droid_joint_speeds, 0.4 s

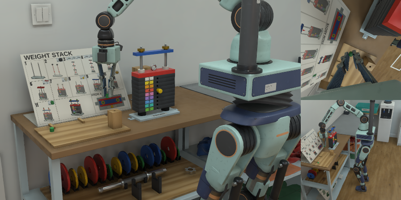R joints -16 50 24 92 -28 43 105, 488 296 111, 2 0 -100, -78 -62 -1, 15. Torso joints 429. Base. Camera -852 1012 502, 79 -55 -27, -57 -82 0

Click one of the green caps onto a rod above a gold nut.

[0.32, -0.42, 0.27, 0.13, 0.07, 0.33, -0.47, 1.00, 0.003, 0.000, 0.000, 0.000]
